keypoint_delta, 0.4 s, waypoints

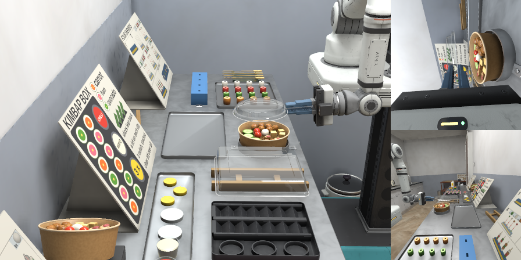R 272 540 1393, -100 9 -2, 9 100 -2, 9. Base. Camera 664, 0 40 92, 100 0 0

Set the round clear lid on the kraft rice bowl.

R514540494501508500499492500 B500500500
